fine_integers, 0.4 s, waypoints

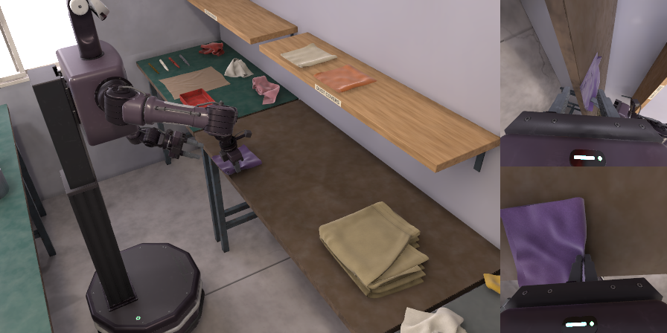R 476 -122 20, 21 5 -98, 0 -100 -5, 5. L 384 64 31, 81 -45 -37, 33 -18 93, 52. Base. Camera -120 -1565 1176, 33 73 -59, 89 -46 -7
47560,-12163,1968,-30734,37,-3268,460,38426,6418,3116,17428,10226,6879,5213,0,0,0

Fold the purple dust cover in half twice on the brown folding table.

47111,-13463,1892,-30745,44,-3259,662,37904,3868,1557,16736,11212,7764,6217,26,20,2
